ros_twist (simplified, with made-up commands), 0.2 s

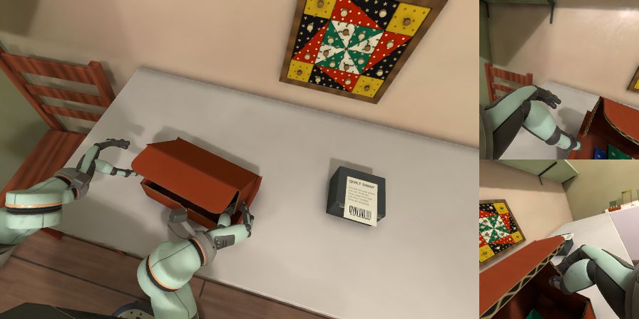R 487 -161 109, 89 18 -42, 19 -98 0, 0, tips 14 32 104, 18 42 105, 4 42 105. L 482 113 132, 63 -54 -56, -67 -74 -5, 68, tips 13 1 105, 17 -80 106, 3 -80 105. Base. Camera 262 -218 659, 52 16 -84, 39 -92 6

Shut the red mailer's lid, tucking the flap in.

right_twist: {linear: {x: 0.000, y: -0.002, z: 0.000}, angular: {x: 0.00, y: 0.00, z: 0.00}}
right_gripper: {position: 0.000}
right_thumb: {thumb_x: 0.000, thumb_y: 0.000, thumb_z: 0.000}
right_index: {index_x: 0.000, index_y: 0.000, index_z: 0.000}
right_middle: {middle_x: 0.000, middle_y: 0.000, middle_z: 0.000}
left_twist: {linear: {x: 0.026, y: 0.007, z: 0.101}, angular: {x: 0.49, y: 0.16, z: -0.49}}
left_gripper: {position: 0.068}
left_thumb: {thumb_x: 0.000, thumb_y: 0.000, thumb_z: 0.000}
left_index: {index_x: 0.000, index_y: 0.000, index_z: 0.000}
left_middle: {middle_x: 0.000, middle_y: 0.000, middle_z: 0.000}
cmd_vel: {linear: {x: 0.000, y: 0.000}, angular: {z: 0.00}}
